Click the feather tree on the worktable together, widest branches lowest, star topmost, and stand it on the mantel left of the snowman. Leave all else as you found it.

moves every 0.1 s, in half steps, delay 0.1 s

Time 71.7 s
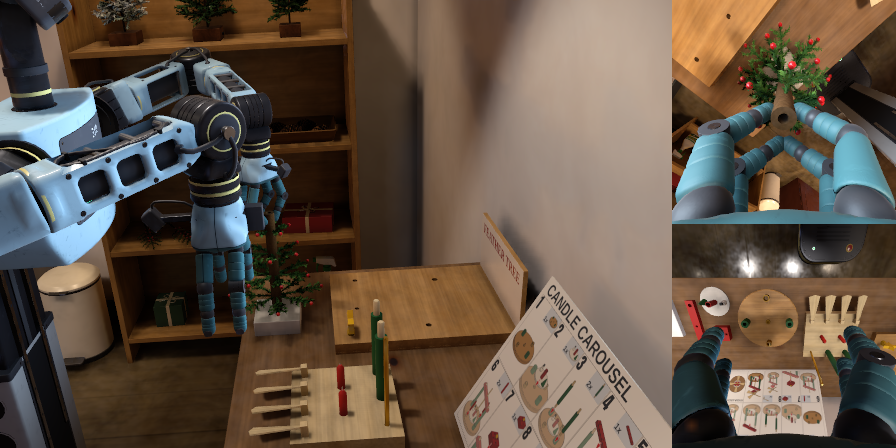C523 R461599424500600500496500600112t519434631i519566631m481566631r481434631e402557378 L457625552502600499432500426013t519514629i519485630m481495627r481505627e417559618

hold
L498526504
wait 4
L500528504
hold
hold
L501496503t500476487i500537476m500528479r500472479
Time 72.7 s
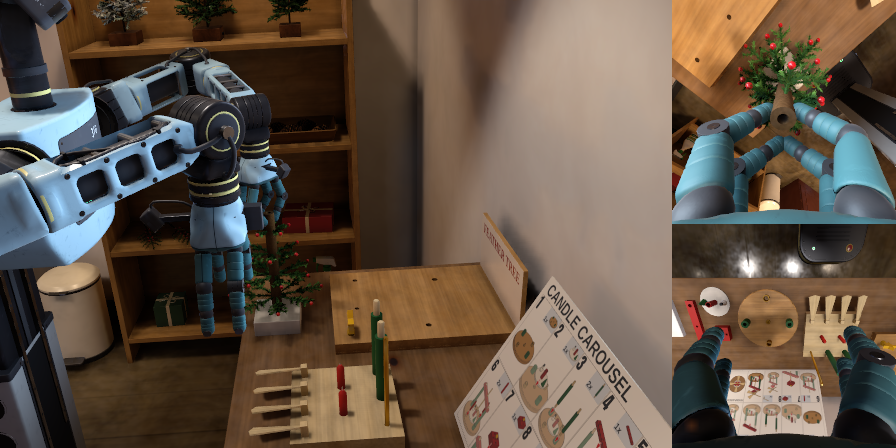C523 R461599424500600500496500600112t519434631i519566631m481566631r481434631e402557378 L457625552502600499432501426013t519514629i519485630m481495627r481505627e417559618

L499492502t500491497i500514495m500510495r500490495
L499494502t500501500i500499500m500499500r500501500
Lt500503500i500497500m500497500r500503500
Lt500504500i500495500m500495500r500505500
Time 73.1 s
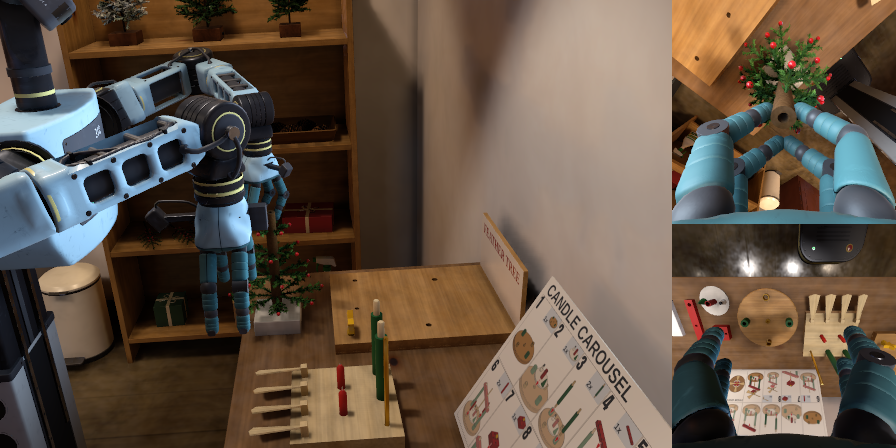C523 R462599424500600500496500600112t519434631i519566631m481566631r481434631e402558379 L458624552500600500432500426017t519516630i519483630m481494627r481506628e417559617

Lt500507500i500493500m500488502r500512502
Lt500508501m500487503r500513503
Lt500504501i500497501m500488503r500512503
Lm500492502
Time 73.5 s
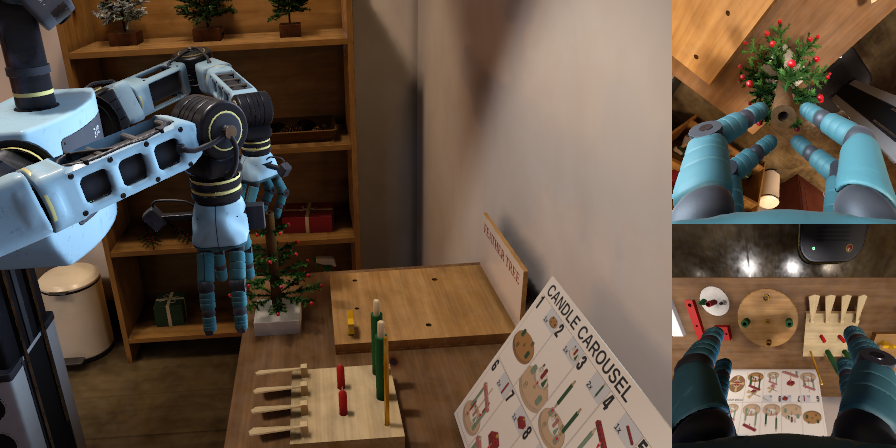C523 R461599424500600500496500600112t519434631i519566631m481566631r481434631e402558378 L457624552500600500432500426031t519524630i519477630m481483629r481517629e417559617

Lr500505501
Lm500497501
hold
hold
